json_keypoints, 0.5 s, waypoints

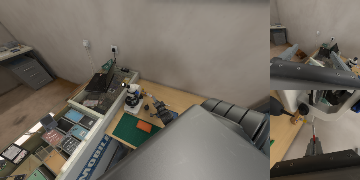R 418 -431 185, 96 -28 -10, 25 55 80, 5. L 500 419 601, 89 -43 -16, -44 -90 -1, 110. Base. Head -33 48. Camera 116 -43 799, 56 -37 -74, -55 -84 0
{"right": {"points": [303.7, -397.7, 196.9, 415.3, -437.9, 174.6, 421.4, -424.2, 194.6]}, "left": {"points": [393.9, 471.5, 621.1, 471.5, 361.1, 600.8, 528.9, 477.7, 602.1]}, "base": [0.0, 0.0, 0.000], "head": [-0.577, 0.837]}

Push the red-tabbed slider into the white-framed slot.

{"right": {"points": [283.4, -226.3, 202.3, 384.5, -291.0, 192.9, 385.8, -288.9, 212.7]}, "left": {"points": [393.9, 471.8, 620.7, 471.5, 361.4, 600.4, 528.9, 478.0, 601.6]}}
